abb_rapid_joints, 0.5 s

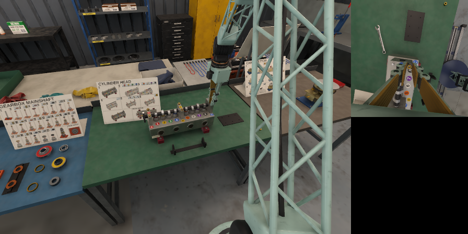R joints 19 39 102 0 39 -110, 762 -258 1016, 0 0 -100, -100 -2 0, 19. Torso joints 186. Base. Head -16 43. Camera 59 187 1621, 70 -20 -68, -27 -96 0
MoveAbsJ [19.3,39.1,101.7,-0.2,39.3,-110.1], vmax, fine, tool0;
g_MoveTo 18.9;
Set_torso [186.3];
Set_base [0.0,0.0,0.0];
Set_head [-16.0,43.1];

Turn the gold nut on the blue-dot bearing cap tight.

MoveAbsJ [19.3,39.1,101.8,-0.4,39.1,-146.9], vmax, fine, tool0;
g_MoveTo 0.0;
Set_base [0.0,0.1,0.0];
